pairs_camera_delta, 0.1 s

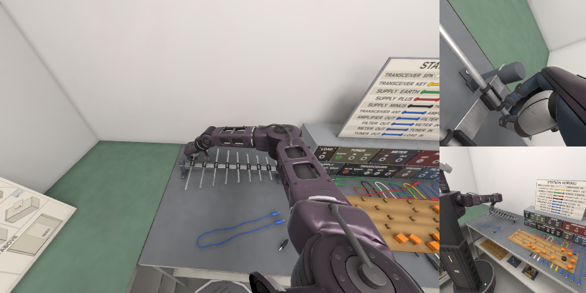R -128 57 712, 1 50 87, -100 -3 3, 3, tips 13 31 104, 21 46 106, 5 47 105, -9 36 48, -18 34 44. Base. Head -28 42. Camera 1453, 0 -74 -67

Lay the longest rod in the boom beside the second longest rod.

position x=+1 y=+2 z=+2 grip=-3 thumb thumb_x=+1 thumb_y=+8 thumb_z=-2 index index_x=-1 index_y=-5 index_z=-2 middle middle_x=+0 middle_y=-3 middle_z=-1 ring ring_x=+0 ring_y=+0 ring_z=+0 little little_x=+1 little_y=-1 little_z=+1 | base forward=+0 left=+0 turn_left=+0.0 | head pan=+0.1 tilt=+0.0
